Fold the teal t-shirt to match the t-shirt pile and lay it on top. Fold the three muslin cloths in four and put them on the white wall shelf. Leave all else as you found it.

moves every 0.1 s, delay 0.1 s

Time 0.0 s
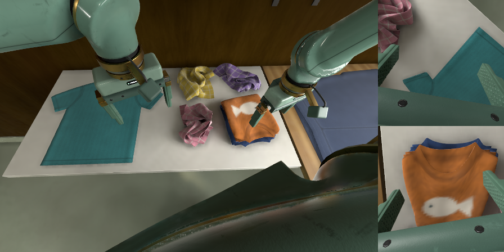C559 R562598317500600500409500459110e598483298 L474574304500600500409500459110e409520272 E475560

hold
E500491
E500467
E501433
E501399
E502374
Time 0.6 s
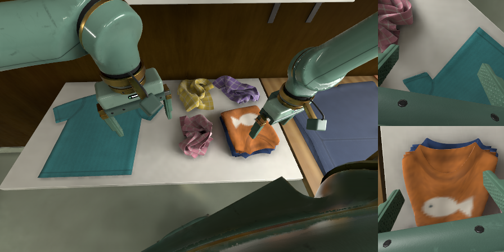C551 R562601314500600500409500459110e598486296 L474577301500600500409500459110e409522270 E475551

E502364
E502369
E501390
E501425
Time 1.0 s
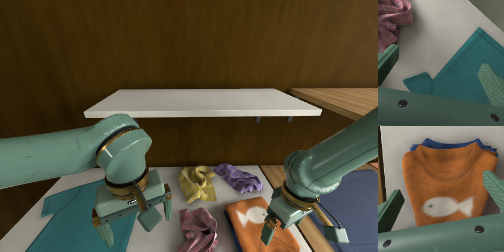C519 R563613309500600500408500460110e599497290 L475589297500600500409500460110e409534266 E476519

hold
hold
hold
hold
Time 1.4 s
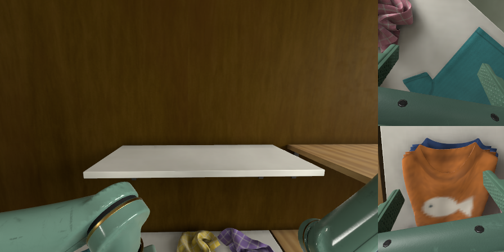C508 R563617308500600500408500460110e599502290 L475594297500600500408500460110e409539266 E476508

hold
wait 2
E507505
E528516
E558533
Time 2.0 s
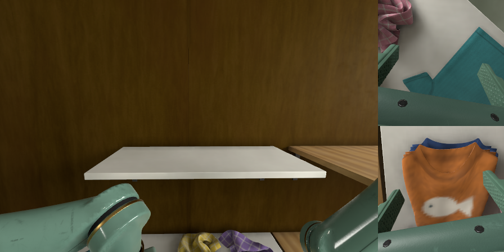C509 R565617307500600500407500463110e601502287 L477593297500600500407500462110e410538269 E478509

E592551
E621567
E643580
E657587
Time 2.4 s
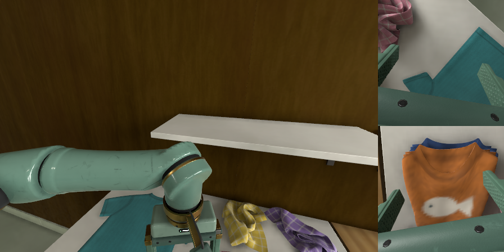C523 R593611271500600500400500506110e617496239 L509587301500600500400500506110e437533304 E503523

E660589
E652584
E634575
E608560
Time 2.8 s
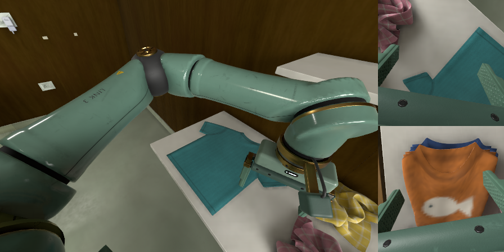C544 R602603209500600500424500565110e600488169 L552580283500600500424500565110e496525329 E540544

E574542
hold
hold
hold
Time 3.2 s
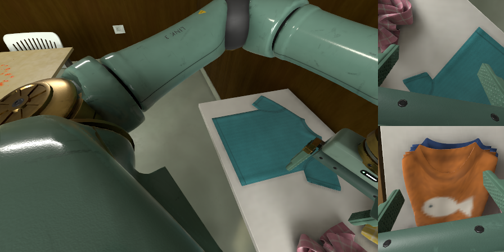C552 R593600187500600500442500582110e582485148 L564577271500600500442500582110e521522329 E555552

hold
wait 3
B501502499
B502508495
B505518488
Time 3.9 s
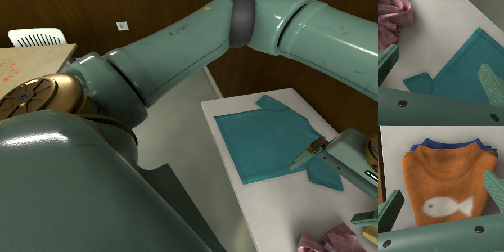C552 R593600186500600500443500582110e581485148 L564577270500600500443500582110e522522330 E555552

R499499501 B509528481
L499500502 B512537476
B515546470
B518553465
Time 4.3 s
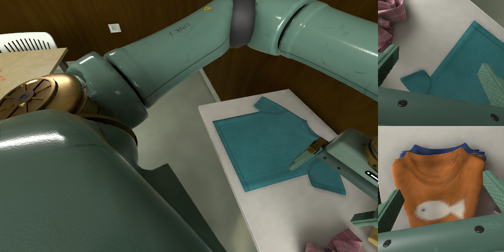C552 R593600186500600500443500582110e580485149 L564577270500600500443500582110e522522331 E555552

B520559461
B522564458
B523567456
B523567456
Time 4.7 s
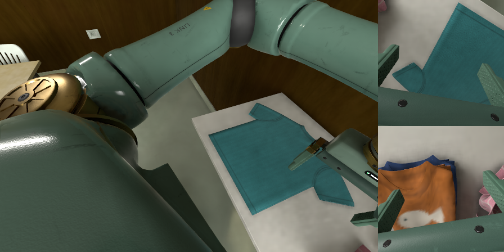C552 R593600186500600500443500582110e579485149 L564577270500600500443500582110e522522332 E555552

B522567457
B522564458
B521560460
B519555464
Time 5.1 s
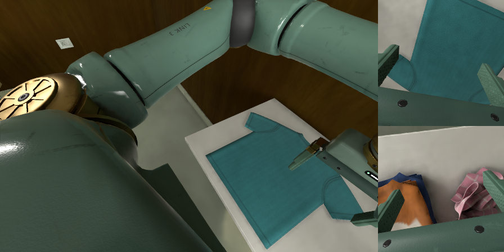C552 R593600186500600500443500582110e580485149 L564577270500600500443500582110e523522331 E555552

B516549468
L499499499 B513541474
B509531480
B506521486
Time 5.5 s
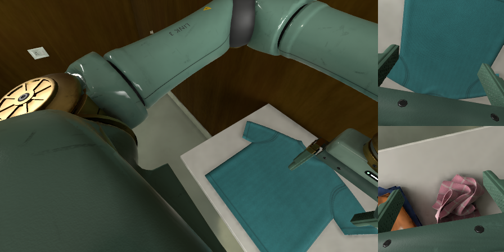C552 R593600186500600500443500582110e581485147 L564577270500600499443500582110e522522329 E555552

B503511493
hold
hold
hold
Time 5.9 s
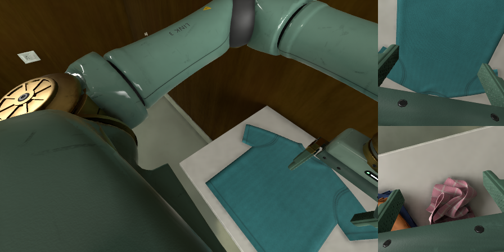C552 R593600186500600500443500582110e582485147 L564577270500600500443500582110e522522329 E555552

hold
hold
E490500
E465500
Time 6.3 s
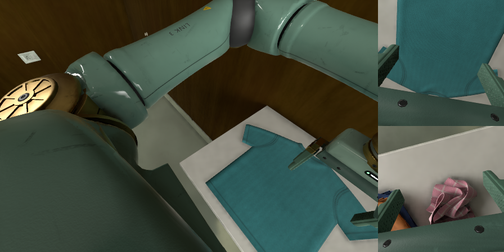C552 R593600186500600500443500582110e582485147 L564577270500600500443500582110e522522329 E555552

E431500
E397500
E372500
E360500
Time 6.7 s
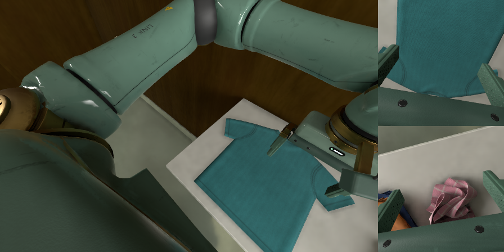C552 R602600214500600500422500563110e602485174 L551577287500600500422500562110e493522331 E538552

E363500
E383500
E415500
E451500
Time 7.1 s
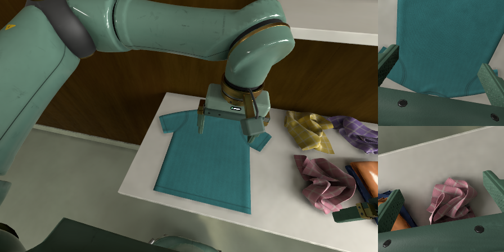C552 R596600270500600500401500513110e618485236 L514577305500600500401500512110e442522313 E507552

hold
hold
hold
hold
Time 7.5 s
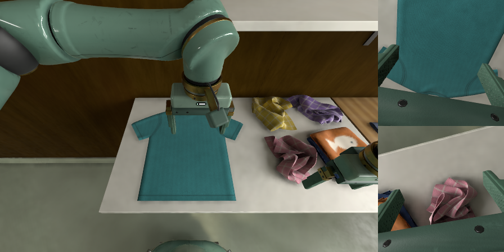C552 R591600281500600500400500501110e616485249 L506577306500600500400500500110e433522305 E500552

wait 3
R501499500501501500500
R503498501501502500500e505503493
R506498503502504500500e511507487
R509497504503506501500e514510481
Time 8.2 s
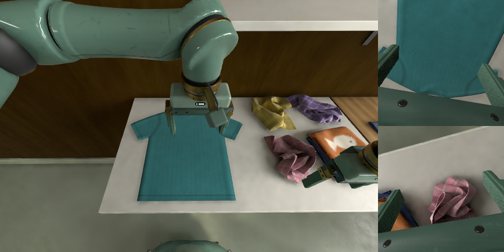C552 R592600282500600501400500503110e618486247 L506577306500600500400500500110e433522305 E500552

R510497505504508502500e517513476
R510498506505509502500e520519473
R510500507505510502500e522526472
R508501508505511503500e523532472
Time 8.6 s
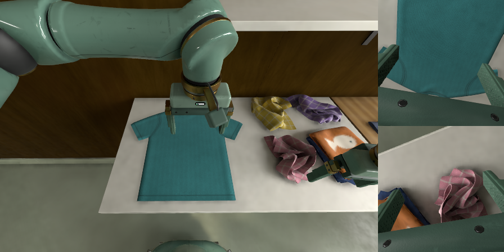C552 R596599284498600508401497514110e626494236 L506577306500600500400500500110e433522305 E500552

R504503510505510504500e523538475
R499505512505509505500e522545479
R494507516505507506500e520552485
R489508520505505506500e516554494
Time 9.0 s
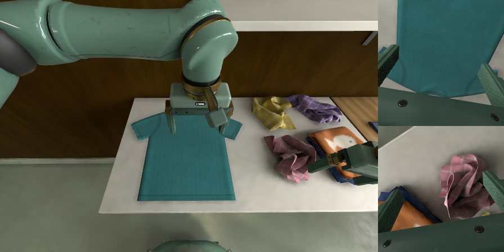C552 R597601289492599515405488527110e635512227 L506577306500600500400500500110e433522305 E500552

R482507523504502505500e512555506
R477505527504500504500e508553516
R472502531505498502500e503549525
R469498534506496500500e500544533
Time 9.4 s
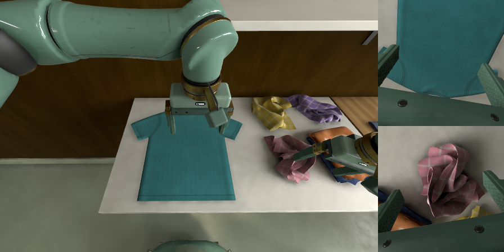C552 R589603299486597521406480528110e639534233 L506577306500600500400500500110e433522305 E500552

R467493534506494499500e494536539
R467488536507493497500e490526544
R467485534507493495500e487517547
R469481533508492493500e485511546
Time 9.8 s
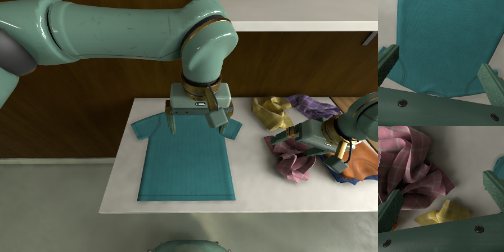C552 R577601312486595527404480520110e637545245 L506577306500600500400500500110e433522305 E500552

R471478530509492492500e482504544
R475477527509493492500e482497539
R478477523508494492500e483490535
R482479519508495492500e484491529
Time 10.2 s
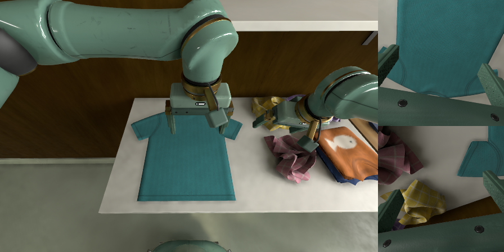C552 R565592326493592538401490506110e628546267 L506577306500600500400500500110e433522305 E500552

R485482515507496493500e487491523
R489486511505498495500e491492516
R493489507504499497500e493494510
R496494503e496497505
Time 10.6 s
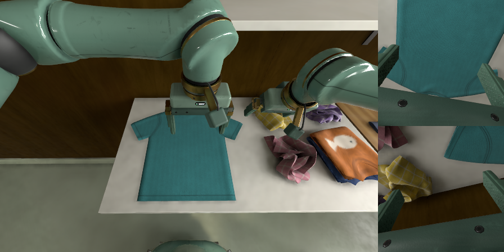C552 R559585332500589546400499501110e623542275 L506577306500600500400500500110e433522305 E500552

R499498501501499499500
hold
hold
hold
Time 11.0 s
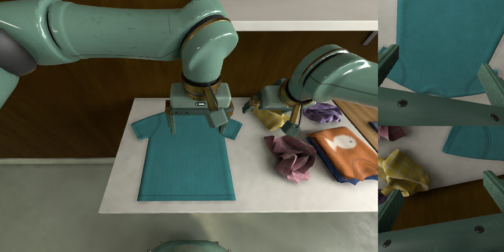C552 R558584333500588547400500500110e623542275 L506577306500600500400500500110e433522305 E500552

hold
R498502501499500500494 L504504494500500500494
R495505504499500500482 L509510487500500500482
R493510507498500501500 L515517480
R491513508497500501488 L518522476500500500488
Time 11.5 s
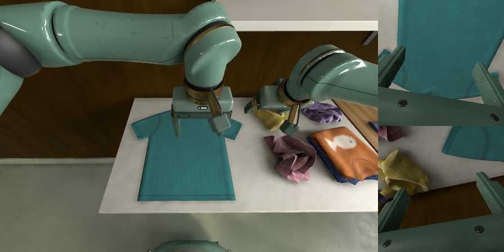C552 R557585334500589546400500500092e622543277 L508579303500600500400500500092e437524306 E500552

R491516508497500500500 L520525475
R490518508497500500487 L519526476500500500487
R491520508497500500500 L518527479
R492522508497500500488 L517528481500500500488
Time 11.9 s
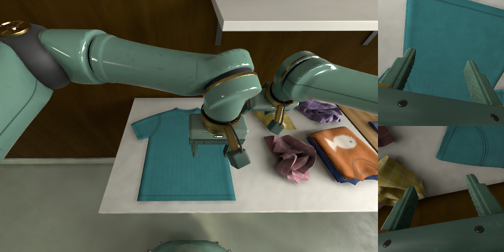C552 R553593338500591541400500500067e617547282 L516590293500600500400500500067e446531306 E500552

R493523506497500500500 L517529483
R493524506497500500491 L517530485501500499491e519524497
R494526505497500500500 L516531487
R494528505497500501491 L515532489500501499491
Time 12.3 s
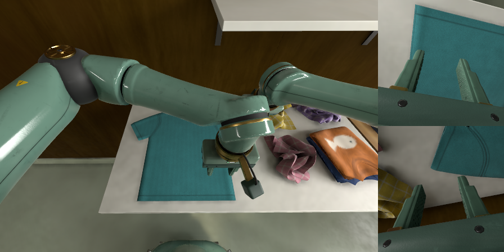C552 R550603341500593537400500501046e613552285 L523603286500600500400500500046e455541305 E500552

R495531504497500501500 L514534490500501500500
R495532504497500500495 L514534492500500500495
R496528503497500500500 L511528494
R497520502498500500500 L508520496
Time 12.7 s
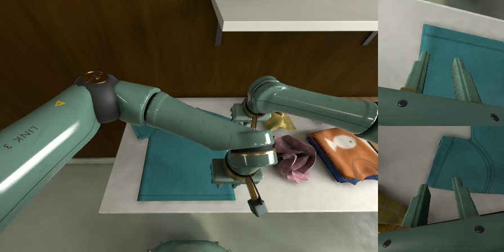C552 R548616343500595532400500501032e609558286 L529617283499600499400499501032e461549303 E500552

R499511500 L504511497
hold
hold
hold
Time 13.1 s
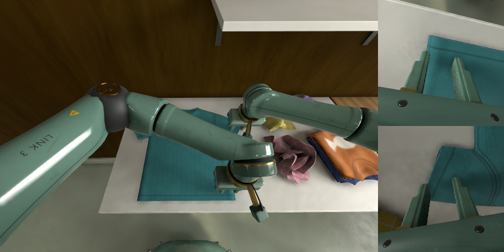C552 R548620343500595531400500501032e608560286 L530621282500600500400500500032e463551302 E500552

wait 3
R499498500
L499499500
R500499499
hold
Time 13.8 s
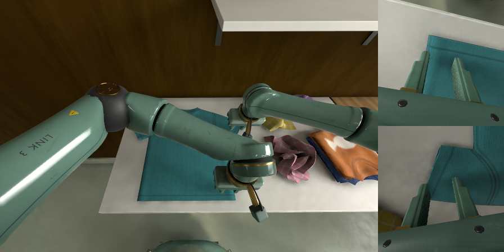C552 R548620343500595531400500501032e608560286 L530621282500600500400500500032e462551302 E500552

hold
R499501501 L500501499
R498504502 L500504499
R497507503 L500507499
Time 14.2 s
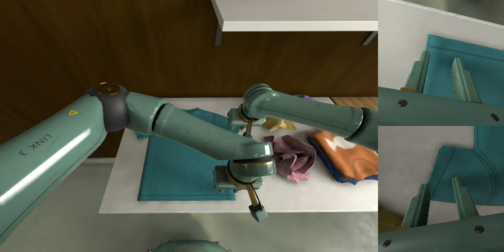C552 R548620343500595531400500501032e608560286 L530621282500600500400500500032e462551302 E500552

R497508503 L500508500
R497506502 L500507500
R498504501 L500504500
R500503500 L500503500
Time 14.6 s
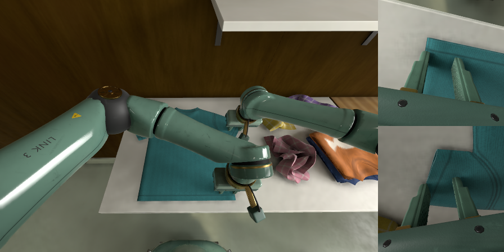C552 R546623344500595531400500501032e606562287 L530624282500600500400500500032e463553301 E500552

R500503500 L500503500
hold
hold
L500502500
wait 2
R500503500500500500493 L499502500500500500493
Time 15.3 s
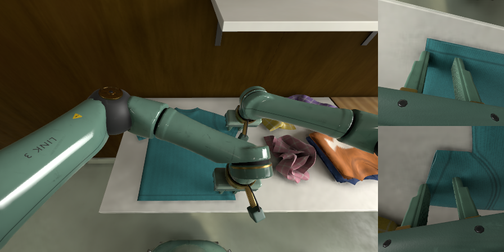C552 R546623345500595531400500501032e606562287 L530624282500600500400500500032e463553302 E500552

R498503500 L498502500
R497503500500500500490 L497502500500500500494
R497502500 L496502500
R497503500499500501494 L496502500500500500494
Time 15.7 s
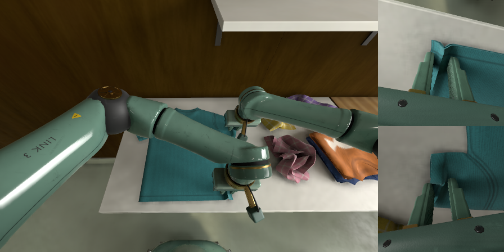C552 R546623345500595531400500501021e605562288 L530624282500600500400500501020e462553302 E500552

R496503500 L496502500
R496502499500500500495 L496502500500500500496
R496503499 L496502500
R497503500500500500497 L496503500500500500496
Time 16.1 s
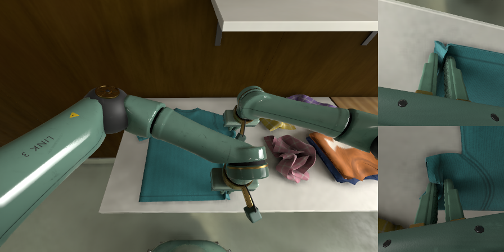C552 R544623345500595531400500501010e604562288 L528624282500600500400500501011e461553302 E500552

R497503500 L495502500
R498503500499500500495
R498502499
R499503499
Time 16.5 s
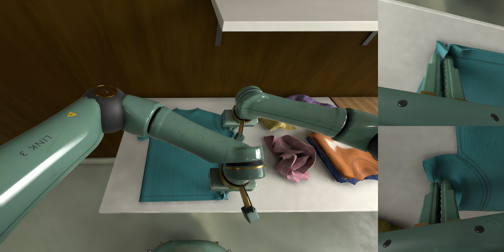C552 R543623345500595531400500501003e604562289 L527624282500600500400500501005e460553303 E500552

hold
L498503500
hold
hold
L499502500
hold
hold
hold
hold
hold
L499503500
hold
L499502500
hold
hold
hold
hold
hold
L499503500
hold
L499502500
hold
hold
hold
hold
L499503500
hold
L499502500
hold
hold
hold
hold
L499503500
hold
L499502500
hold
hold
hold
hold
L499503500
hold
hold
L499502500
hold
hold
hold
hold
L499503500
hold
L499502500
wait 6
R500502500
R500499500500500500500 L499501500
R499494500 L498499500500500499500
